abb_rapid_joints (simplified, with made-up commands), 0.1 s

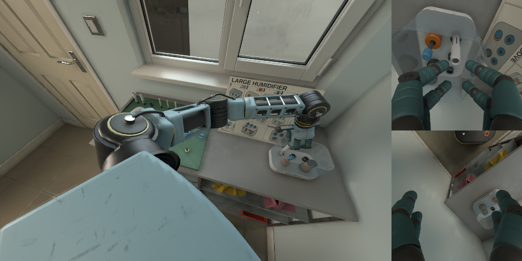R joints -40 134 58 106 -57 88 140, 431 -199 347, 0 0 -100, 0 100 0, 112, tips 19 -66 131, 19 66 131, -19 66 131, -19 -66 131. L joints 66 14 -61 62 -121 79 88, 629 53 134, 24 -22 -94, 67 74 0, 23, tips 19 20 131, 19 -19 131, -19 -16 131, -19 16 131. Torso joints 763. Base. Head 54 52. Camera 99 60 617, 36 50 -79, 81 -59 0
T_ROB_R: MoveAbsJ [-39.9,133.9,58.2,106.4,-56.9,88.5,140.4], v10, fine, tool0;
T_ROB_R: g_MoveTo 111.7;
T_ROB_R: Set_thumb [18.6,-65.9,131.2];
T_ROB_R: Set_index [18.6,65.7,131.2];
T_ROB_R: Set_middle [-18.6,65.7,131.2];
T_ROB_R: Set_ring [-18.6,-65.7,131.2];
T_ROB_L: MoveAbsJ [66.5,14.1,-60.9,62.3,-120.5,78.7,88.1], v10, fine, tool0;
T_ROB_L: g_MoveTo 22.6;
T_ROB_L: Set_thumb [18.6,20.1,130.7];
T_ROB_L: Set_index [18.6,-18.7,130.9];
T_ROB_L: Set_middle [-18.6,-16.0,131.1];
T_ROB_L: Set_ring [-18.6,16.4,130.8];
Set_torso [763.5];
Set_base [0.0,0.0,0.0];
Set_head [53.9,52.0];

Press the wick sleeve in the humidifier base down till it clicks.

T_ROB_L: MoveAbsJ [67.3,14.1,-60.6,61.3,-119.9,79.2,87.1], v60, fine, tool0;
T_ROB_L: g_MoveTo 20.7;
T_ROB_L: Set_thumb [18.7,18.9,130.6];
T_ROB_L: Set_index [18.6,-17.9,130.9];
T_ROB_L: Set_middle [-18.6,-17.8,131.0];
T_ROB_L: Set_ring [-18.6,18.6,130.7];
Set_base [0.0,-0.1,0.0];
